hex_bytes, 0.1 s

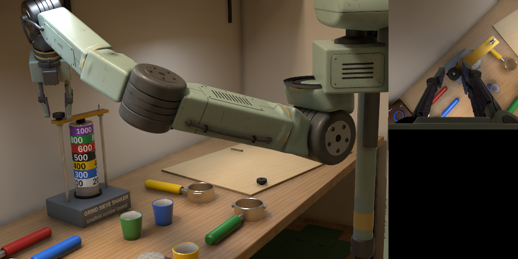R -330 228 1236, -9 89 45, 98 1 18, 37. Base. Camera 509, -1 23 97, 100 5 0

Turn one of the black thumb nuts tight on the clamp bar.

8008008009358025B1B1E800800800
